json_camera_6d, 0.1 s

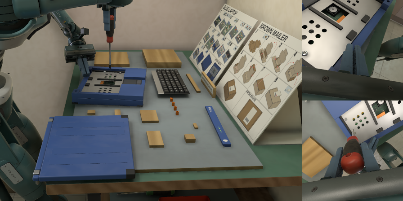R -151 -272 1442, -2 93 37, -36 34 -87, 33. L -244 -104 1466, 32 81 -49, -91 13 -39, 3. Base. Camera 506, 3 -93 -37
{"right": {"position": [-0.151, -0.272, 1.442], "rotation": [0.934, 0.154, -0.321, -0.356, 0.343, -0.870], "gripper": 0.033}, "left": {"position": [-0.244, -0.104, 1.466], "rotation": [0.253, -0.568, -0.783, -0.913, 0.128, -0.387], "gripper": 0.003}, "base": [0.000, 0.000, 0.000]}

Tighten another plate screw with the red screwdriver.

{"right": {"position": [-0.160, -0.272, 1.443], "rotation": [0.996, -0.010, 0.093, 0.090, 0.380, -0.921], "gripper": 0.018}, "left": {"position": [-0.245, -0.099, 1.470], "rotation": [0.263, -0.556, -0.789, -0.913, 0.120, -0.390], "gripper": 0.007}, "base": [0.000, 0.000, 0.000]}
